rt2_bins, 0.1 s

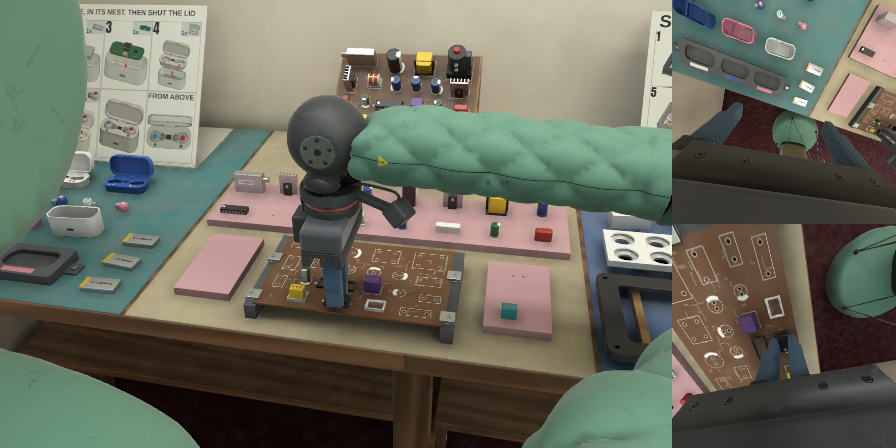R 583 -116 863, 0 -1 -100, -99 13 0, 13. L 680 293 1086, 0 0 -100, 0 -100 0, 110. Camera -57 -213 1350, 85 12 -52, 12 -99 -4

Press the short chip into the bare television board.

0 128 128 128 128 128 128 193 128 128 128 128 128 128 0
